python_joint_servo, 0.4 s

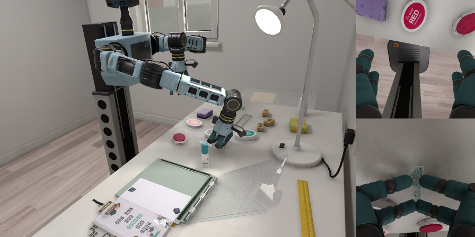R joints 83 22 -112 39 -66 83 -58, 561 -247 8, -26 9 -96, -32 -95 0, 7, tips 19 -11 110, 19 12 110, -19 6 107, -19 -6 107. L joints 86 4 -78 102 -91 102 7, 341 -69 194, 0 0 -100, 0 -100 0, 112, tips 19 66 131, 19 -66 131, -19 -66 131, -19 66 131. Torso joints 625. Camera 740 -1108 535, -34 84 -41, 94 35 -6
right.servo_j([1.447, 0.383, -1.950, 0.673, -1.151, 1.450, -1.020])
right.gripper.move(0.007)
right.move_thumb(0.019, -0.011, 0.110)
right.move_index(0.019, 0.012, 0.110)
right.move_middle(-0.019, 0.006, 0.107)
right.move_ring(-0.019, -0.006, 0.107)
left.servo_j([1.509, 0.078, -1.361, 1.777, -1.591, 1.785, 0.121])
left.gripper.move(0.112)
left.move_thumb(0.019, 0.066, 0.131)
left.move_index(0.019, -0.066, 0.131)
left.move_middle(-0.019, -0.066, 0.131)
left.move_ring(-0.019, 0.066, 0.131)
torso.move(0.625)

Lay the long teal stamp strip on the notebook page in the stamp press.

right.servo_j([1.471, 0.414, -1.950, 0.738, -1.155, 1.450, -0.989])
right.gripper.move(0.000)
right.move_thumb(0.019, -0.005, 0.106)
right.move_index(0.019, 0.004, 0.105)
right.move_middle(-0.019, 0.003, 0.104)
right.move_ring(-0.019, -0.003, 0.104)
